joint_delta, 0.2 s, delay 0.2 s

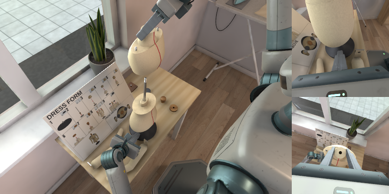R joints 147 24 -99 112 -68 79 76, 501 -29 587, 53 9 -84, 17 -99 0, 47. L joints 6 24 -18 121 -116 82 -44, 458 67 29, 13 -75 -65, -99 -17 0, 0. Torso joints 685. Base. Camera 194 383 948, 34 -48 -81, -79 -62 4

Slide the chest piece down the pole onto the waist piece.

R508456510519506481557490 L500498495494491502500500 T499 B500500500
